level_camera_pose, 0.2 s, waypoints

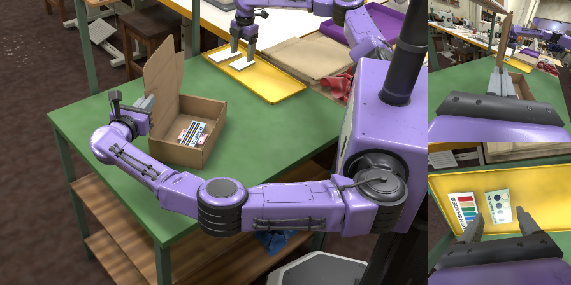R 125 830 1481, 0 100 0, 70 0 -71, 71. L -155 696 983, 32 5 95, 95 -3 -32, 5. Base. Camera 884, 2 65 76, 100 -3 0
R531708620500600500570500429071 L461674496532505595595497468005 B500500500

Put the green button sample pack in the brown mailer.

L461675496532506595595497468000
